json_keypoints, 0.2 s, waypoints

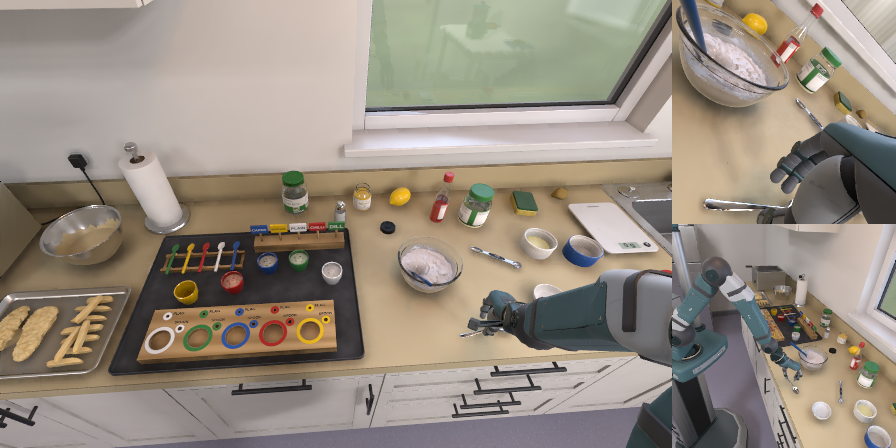R 514 204 47, 0 0 -100, 92 38 0, 27, tips 15 26 125, 24 68 126, 6 68 125. Base. Head 42 45. Camera 0 227 751, 52 47 -71, 67 -74 0
{"arm": {"points": [513.2, 204.3, 167.0, 492.1, 195.3, 46.9, 535.3, 213.3, 47.1], "thumb": [15.2, 25.9, 124.6], "index": [23.6, 67.7, 125.7], "middle": [6.0, 67.7, 125.4]}, "base": [0.0, 0.0, 0.000], "head": [0.731, 0.789]}

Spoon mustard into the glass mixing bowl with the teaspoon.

{"arm": {"points": [511.7, 204.7, 151.9, 490.8, 195.5, 31.8, 533.9, 213.4, 32.0], "thumb": [15.1, 26.2, 124.1], "index": [23.6, 67.6, 125.7], "middle": [6.0, 67.2, 125.0]}, "base": [0.3, 0.0, 0.000]}
